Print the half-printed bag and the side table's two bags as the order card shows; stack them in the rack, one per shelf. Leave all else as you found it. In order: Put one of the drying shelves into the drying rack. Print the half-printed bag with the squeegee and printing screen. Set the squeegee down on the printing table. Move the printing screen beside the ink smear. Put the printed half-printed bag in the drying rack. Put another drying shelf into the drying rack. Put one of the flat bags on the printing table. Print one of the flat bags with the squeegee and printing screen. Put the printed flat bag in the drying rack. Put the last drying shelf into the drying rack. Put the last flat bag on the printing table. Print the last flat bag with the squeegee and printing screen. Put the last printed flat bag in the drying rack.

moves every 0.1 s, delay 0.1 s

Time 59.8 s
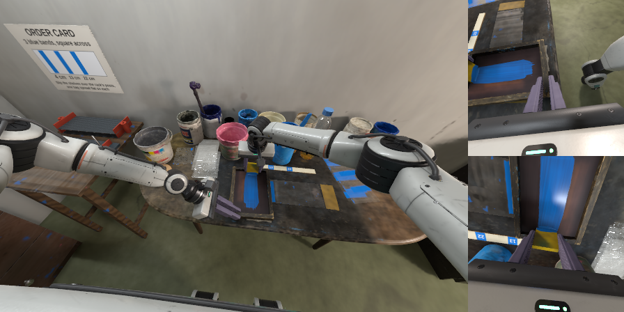C547 R523639362502598518401500512051e570552297 L505641312567574495492500400014e403543303 E506547

hold
hold
R499505498
R498505488
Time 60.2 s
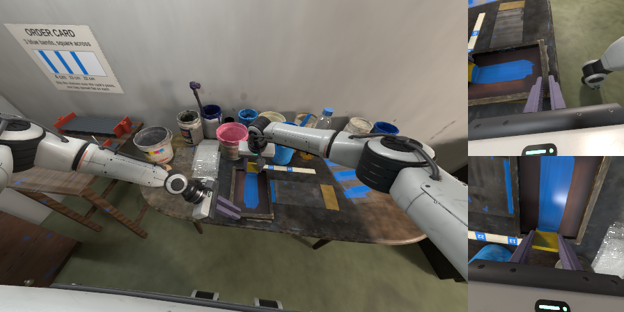C547 R523639362502598518401500512051e570552297 L505641312567574495492500400014e404543303 E506547

R497505477
R498505471
R498505469
R498504469e513496498
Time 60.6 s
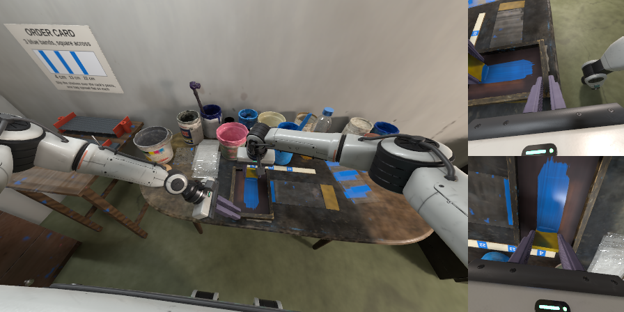C547 R521639353502598519401500512051e576551296 L505641312567574495492500400014e404543303 E506547

R498504469
R497504469
R497504469
R498504469
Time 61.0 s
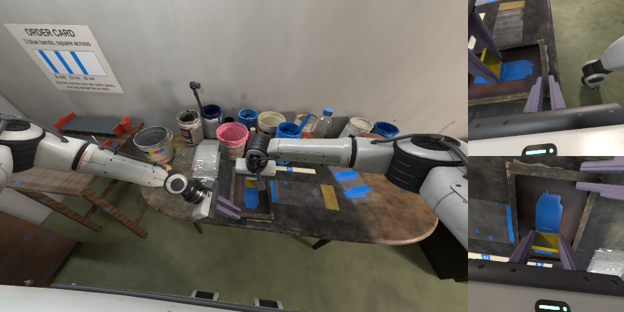C547 R520639340502598519401500512051e581549295 L505641312567574495492500400014e403543303 E506547

R498504469
R498504473
R499504479
R500504487
